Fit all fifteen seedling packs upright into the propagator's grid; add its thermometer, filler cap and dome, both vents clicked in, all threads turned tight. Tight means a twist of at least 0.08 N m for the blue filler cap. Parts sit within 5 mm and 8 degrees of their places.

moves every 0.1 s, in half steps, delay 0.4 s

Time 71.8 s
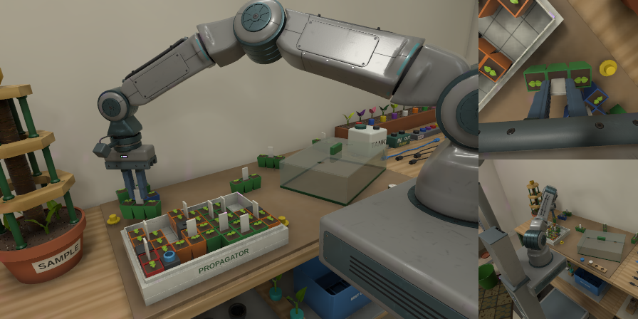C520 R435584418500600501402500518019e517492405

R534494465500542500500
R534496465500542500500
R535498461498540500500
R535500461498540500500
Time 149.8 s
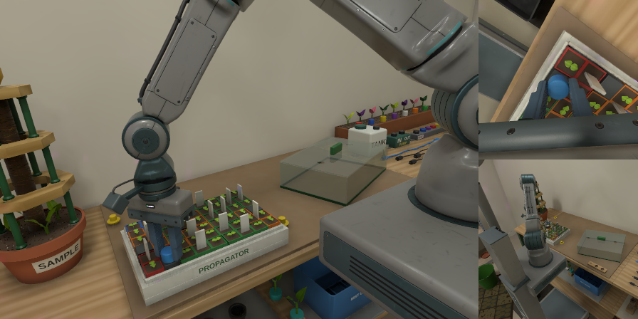C520 R466590364500600500408501538028e522464372

R502496502500618502500
R502496502500616502500
R502496502500616502500
R502496500500618500500
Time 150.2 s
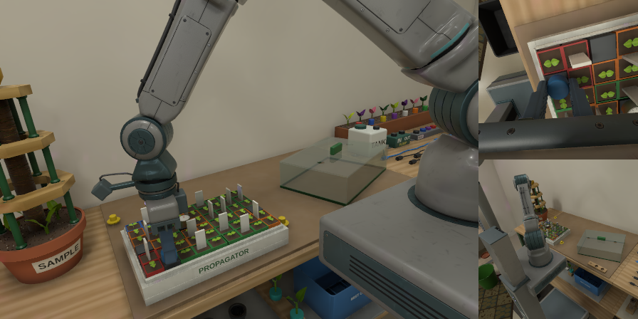C520 R466590364500600499474501596028e522463363

R502496500500618502500
R502496500498618502500
R502494500498616502500
R502494500498616502500
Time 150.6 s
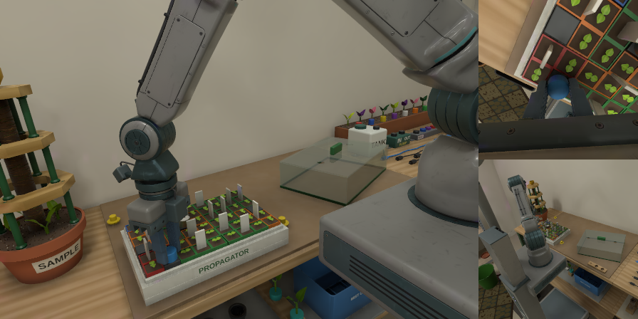C520 R466591364500600500552500586028e521463354

R500494498498618502500
R500494500498620502500e501516447
R500496500498620502500
R500496498500618502500
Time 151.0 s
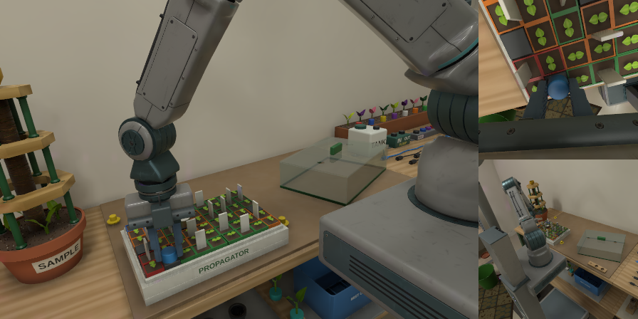C520 R466591364500600500598500521028e521465345

R500496498500618502500
R500498500498618502500
R500498500498618502500
R502498500498618500500
